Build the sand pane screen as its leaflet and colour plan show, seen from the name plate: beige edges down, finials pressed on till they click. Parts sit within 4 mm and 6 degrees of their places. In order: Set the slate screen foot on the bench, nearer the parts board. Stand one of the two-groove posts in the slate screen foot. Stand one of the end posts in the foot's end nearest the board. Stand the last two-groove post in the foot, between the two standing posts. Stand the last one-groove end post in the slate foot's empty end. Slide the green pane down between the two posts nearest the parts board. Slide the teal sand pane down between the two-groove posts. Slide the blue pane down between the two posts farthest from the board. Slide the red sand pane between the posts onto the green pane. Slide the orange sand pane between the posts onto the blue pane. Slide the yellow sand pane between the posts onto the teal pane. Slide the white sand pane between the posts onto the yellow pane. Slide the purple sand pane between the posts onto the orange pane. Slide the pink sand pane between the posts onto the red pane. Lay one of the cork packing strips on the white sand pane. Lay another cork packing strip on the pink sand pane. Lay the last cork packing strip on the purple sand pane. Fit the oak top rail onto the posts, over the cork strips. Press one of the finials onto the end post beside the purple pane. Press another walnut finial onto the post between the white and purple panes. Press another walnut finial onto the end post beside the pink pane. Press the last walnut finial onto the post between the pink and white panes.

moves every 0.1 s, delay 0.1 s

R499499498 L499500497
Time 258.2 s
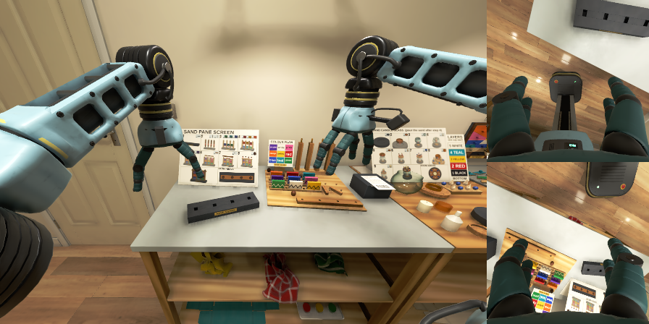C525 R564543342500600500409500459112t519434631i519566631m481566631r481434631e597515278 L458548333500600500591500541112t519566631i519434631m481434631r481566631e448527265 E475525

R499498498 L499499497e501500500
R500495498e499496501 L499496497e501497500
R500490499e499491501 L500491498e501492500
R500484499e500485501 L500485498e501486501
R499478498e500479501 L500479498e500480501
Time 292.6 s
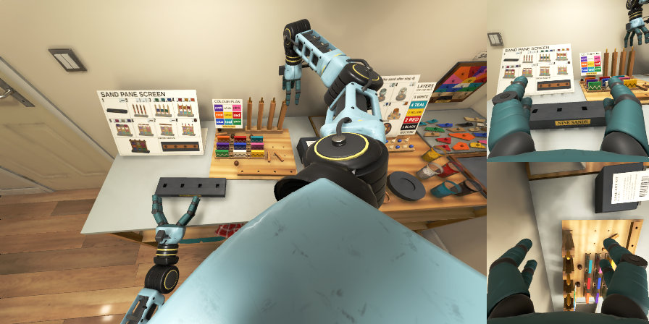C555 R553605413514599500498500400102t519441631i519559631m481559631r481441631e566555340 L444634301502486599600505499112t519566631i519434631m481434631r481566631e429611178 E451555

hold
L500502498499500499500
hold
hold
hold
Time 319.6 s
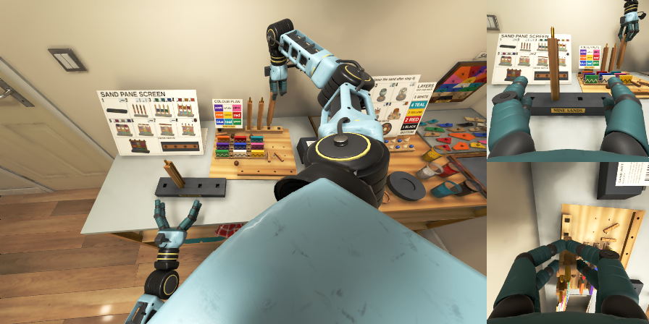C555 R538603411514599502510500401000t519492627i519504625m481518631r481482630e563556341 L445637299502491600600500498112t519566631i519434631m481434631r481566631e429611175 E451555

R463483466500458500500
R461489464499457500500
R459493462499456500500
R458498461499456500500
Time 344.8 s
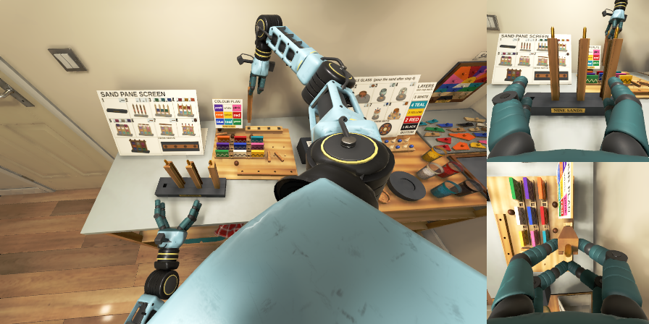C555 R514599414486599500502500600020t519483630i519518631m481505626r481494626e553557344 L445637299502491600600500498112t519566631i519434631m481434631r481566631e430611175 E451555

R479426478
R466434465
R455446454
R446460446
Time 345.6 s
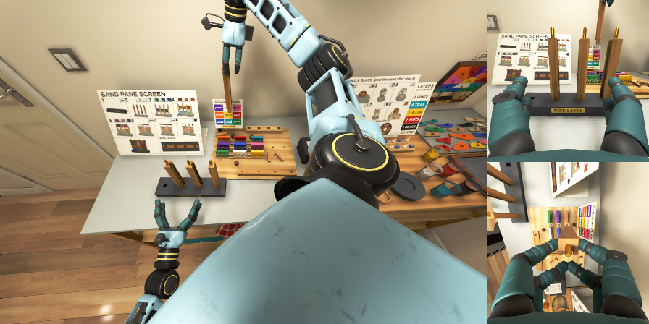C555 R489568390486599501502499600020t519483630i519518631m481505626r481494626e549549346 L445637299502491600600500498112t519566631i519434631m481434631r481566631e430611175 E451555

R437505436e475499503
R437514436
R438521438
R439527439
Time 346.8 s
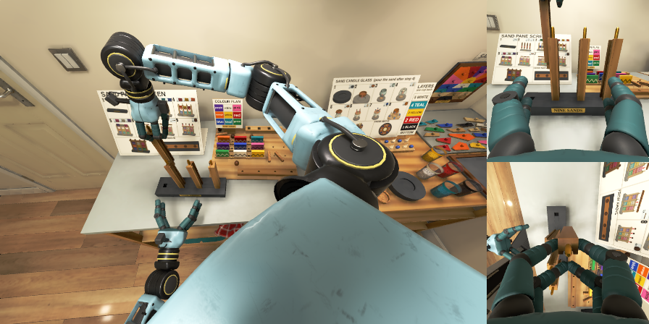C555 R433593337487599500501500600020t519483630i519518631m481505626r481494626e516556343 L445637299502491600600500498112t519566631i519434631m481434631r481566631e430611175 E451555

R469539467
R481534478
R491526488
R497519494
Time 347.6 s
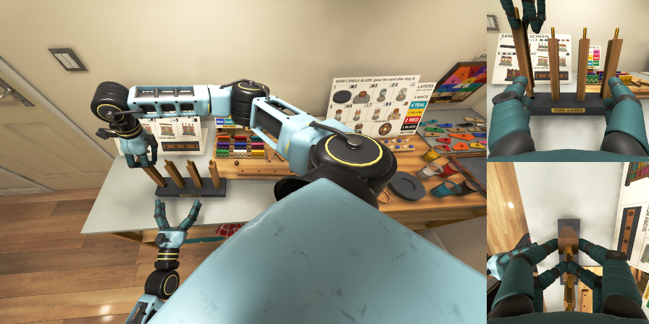C555 R423609327486599500501500600020t519483630i519519631m481505626r481494626e506564338 L445637299502491600600500498112t519566631i519434631m481434631r481566631e430611175 E451555

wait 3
Ri500471486m500486492
hold
R501499500
R502499500
hold
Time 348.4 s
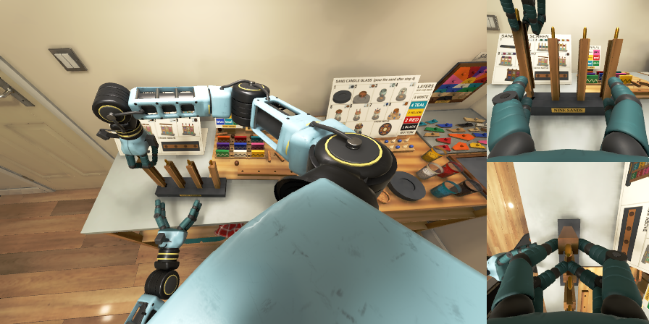C555 R423610327486599500501500600020t519483630i519518631m481505626r481494626e506564338 L445637299502491600600500498112t519566631i519434631m481434631r481566631e430611176 E451555

hold
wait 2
R501501500
R501502501
R501504502500501500500
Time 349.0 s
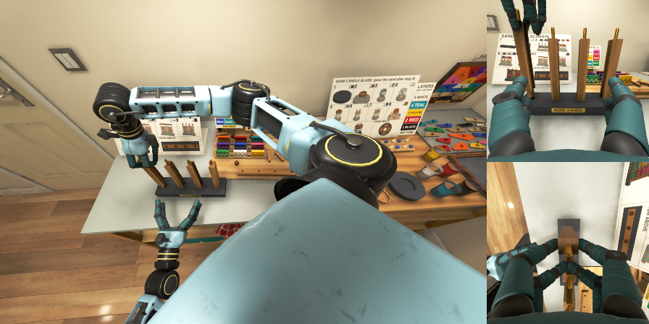C555 R423610327486599500501500600020t519483630i519518631m481505626r481494626e506564338 L445637299502491600600500498112t519566631i519434631m481434631r481566631e430611176 E451555

R501503502
R501503501
R501503500
R501504500
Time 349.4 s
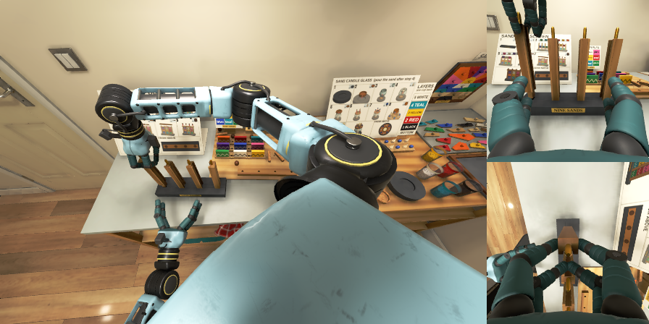C555 R423611328486599500502500600020t519483630i519518631m481505626r481494626e506564338 L445637299502491600600500498112t519566631i519434631m481434631r481566631e430611175 E451555

R501505499
R501506499
R501506499
R501507499
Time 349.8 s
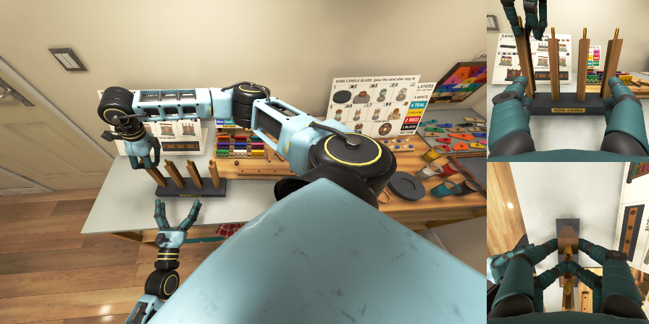C555 R423613328486599500502500600020t519483630i519518631m481505626r481494626e506565338 L445637299502491600600500498112t519566631i519434631m481434631r481566631e430611176 E451555

R500507499
R501507499
R501507498501500500500
R501507498
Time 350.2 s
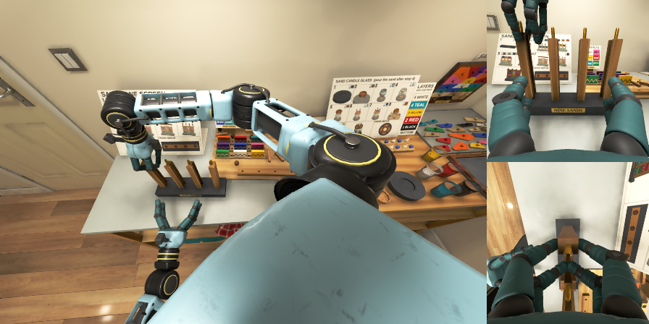C555 R423615328486599500502500600020t519483630i519518631m481505626r481494626e506566338 L445637299502491600600500498112t519566631i519434631m481434631r481566631e430611176 E451555

R501507498
R500506498
R501504499
hold
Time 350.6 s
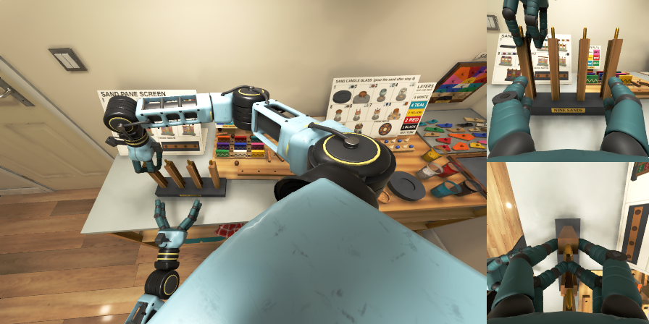C555 R423618327486599501502500600020t519483630i519518631m481505626r481494626e506567337 L445637299502491600600500498112t519566631i519434631m481434631r481566631e430611176 E451555

hold
Rt500513496i500479491m500490495r500510495
Rt500504499i500494498m500497499r500503499
Rt500499500i500501500m500501500r500499500
Rt500497500i500503500m500503500r500497500
Rt500494500i500505500m500507500r500493500
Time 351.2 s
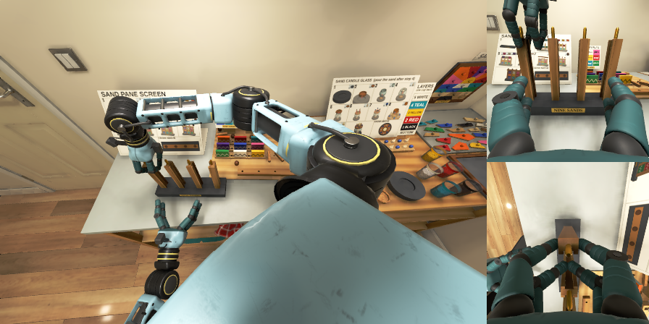C555 R423618327486599501502500600022t519482630i519520631m481506627r481493627e506567338 L445637299502491600600500498112t519566631i519434631m481434631r481566631e430611176 E451555

Rt500487500i500512500m500518503r500483503
Rt500490500i500510500m500519503r500482503
Rt500495500i500505500m500516503r500485503
Rt500499501r500491502
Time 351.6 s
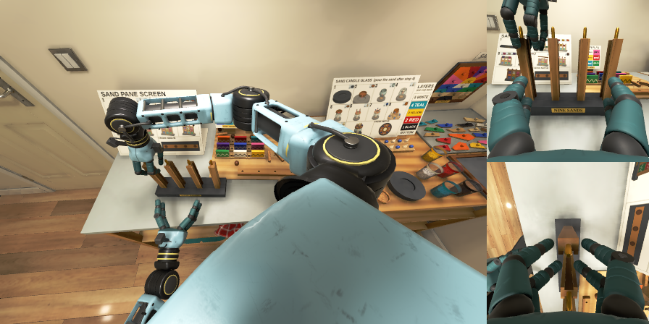C555 R423618327486599501502500600042t519471630i519529631m481520629r481480629e506567337 L445637299502491600600500498112t519566631i519434631m481434631r481566631e430611176 E451555

Rm500505501r500495501
R500498499r500497501
R500492499
R501483500
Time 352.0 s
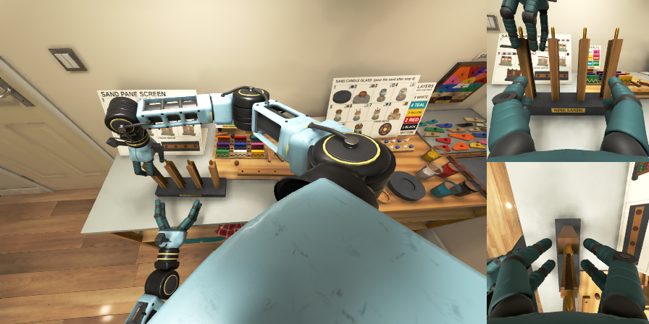C555 R423618327486599501502500600044t519470631i519530631m481529631r481472631e506567337 L445637299502491600600500498112t519566631i519434631m481434631r481566631e430611176 E451555

R504470502m500501500r500499500
R508460505501500499500
R514455509
R520458514501500498500
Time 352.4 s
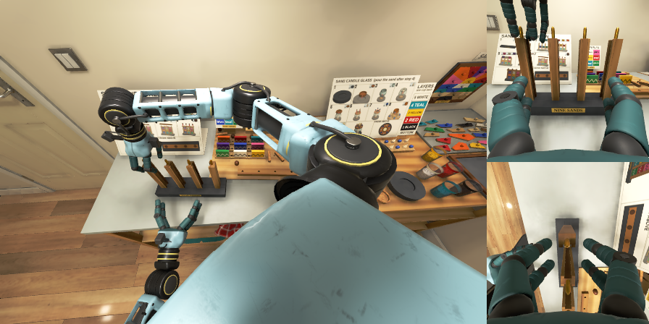C555 R424611328486599501502499600044t519470631i519530631m481529631r481470631e507564338 L445637299502491600600500498112t519566631i519434631m481434631r481566631e430611176 E451555

R529473522501500497500
R536492528501500496500
R543514534501500496500
R548531537501500496500
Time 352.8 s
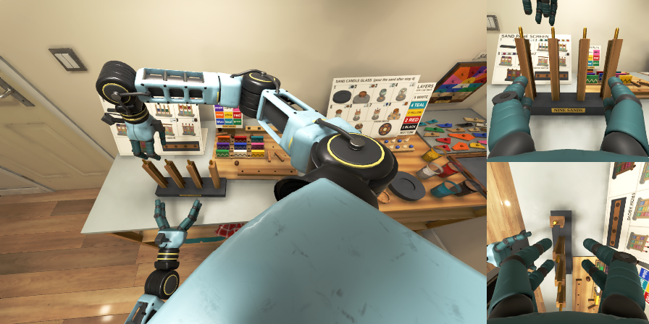C555 R431601334488599502502498600044t519470631i519530631m481530631r481470631e513560342 L445637299502491600600500498112t519566631i519434631m481434631r481566631e430611176 E451555

R550542538501500496500
R551547539502500496500
R551549539502500496500
R551549539502500496500
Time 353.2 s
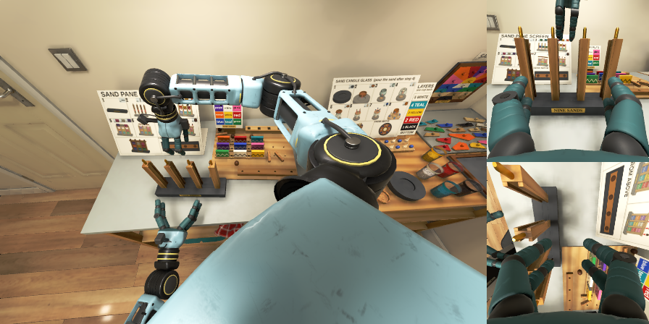C555 R446612346492600503502497600044t519470631i519530631m481530631r481470631e527563345 L445637299502491600600500498112t519566631i519434631m481434631r481566631e430611175 E451555

R551549538502500496500
R550549537502500496500
R546546534502500496500
R540542530
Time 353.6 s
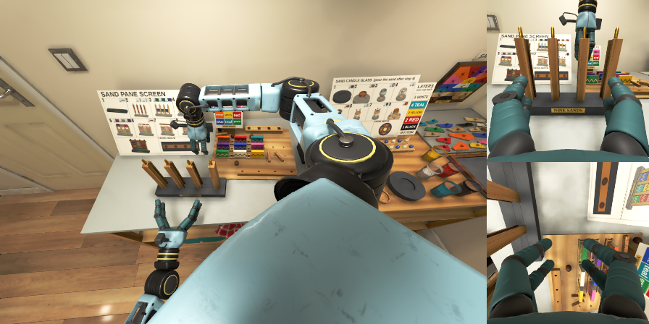C555 R462628358496600505502495600044t519470631i519530631m481530631r481470631e539566345 L445637299502491600600500498112t519566631i519434631m481434631r481566631e430611175 E451555

R532534524502500498500
R524526518501500498500
R517518512
R511512507501500499500
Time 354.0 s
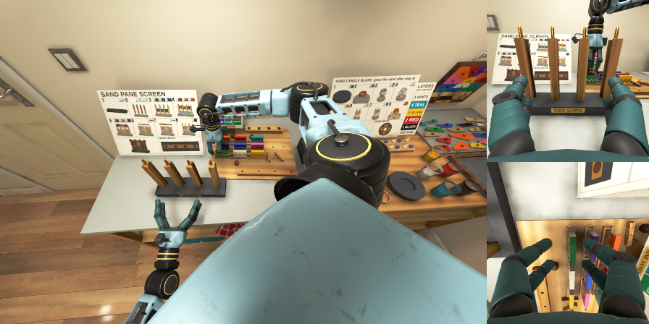C555 R473640367499600506501494600044t519470631i519530631m481530631r481470631e546568344 L445637299502491600600500498112t519566631i519434631m481434631r481566631e430611175 E451555

R507508504
R504505502
hold
hold
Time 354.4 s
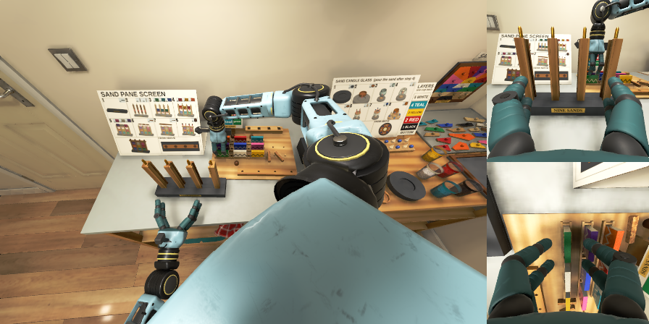C555 R476644369500600507501493600044t519470631i519530631m481530631r481470631e547569343 L445637299502491600600500498112t519566631i519434631m481434631r481566631e430611175 E451555

hold
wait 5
R500503498500501500500t500508500i500493500m500493500r500507500
R500507498500501499500t500503500i500497500m500497500r500503500
R500513498t500506498i500491498m500491498r500510498
